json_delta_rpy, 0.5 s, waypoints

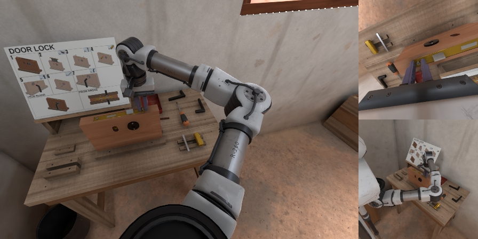R 728 98 215, 0 1 -100, -6 100 1, 16. Base. Camera 250 -7 639, 68 -6 -73, -9 -100 0

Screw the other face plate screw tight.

{"arm": {"position": {"x": -0.1, "y": 0.2, "z": 0.1}, "rotation": {"roll": -0.4, "pitch": -0.1, "yaw": 12.7}, "grip": 0.00}, "base": {"forward": 0.0, "left": -0.2, "turn_left": 0.0}}
